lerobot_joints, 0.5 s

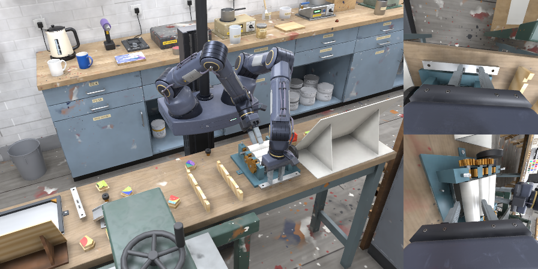R joints -34 64 22 120 -116 70 57, 398 72 78, 74 1 -67, 67 0 74, 50. L joints -15 69 3 59 -25 60 32, 604 32 51, 0 0 -100, 2 -100 0, 37. Torso joints 585. Base. Camera 1437 -579 964, -77 29 -57, 38 92 -5
{"right_j1.pos": -33.7, "right_j2.pos": 64.4, "right_j3.pos": 22.0, "right_j4.pos": 120.5, "right_j5.pos": -115.9, "right_j6.pos": 69.9, "right_j7.pos": 57.2, "right_grip.pos": 46, "left_j1.pos": -14.8, "left_j2.pos": 68.7, "left_j3.pos": 2.8, "left_j4.pos": 58.9, "left_j5.pos": -25.4, "left_j6.pos": 60.5, "left_j7.pos": 31.6, "left_grip.pos": 34, "t1.pos": 584.8, "forward.pos": 0.0, "left.pos": 0.0, "turn_left.pos": 0.0}

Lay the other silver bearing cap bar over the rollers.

{"right_j1.pos": -21.3, "right_j2.pos": 45.8, "right_j3.pos": 30.8, "right_j4.pos": 136.0, "right_j5.pos": -104.9, "right_j6.pos": 61.3, "right_j7.pos": 67.5, "right_grip.pos": 48, "left_j1.pos": -19.8, "left_j2.pos": 56.3, "left_j3.pos": -0.8, "left_j4.pos": 60.6, "left_j5.pos": -19.4, "left_j6.pos": 70.8, "left_j7.pos": 58.4, "left_grip.pos": 0, "t1.pos": 583.9, "forward.pos": 0.1, "left.pos": 0.1, "turn_left.pos": 0.0}
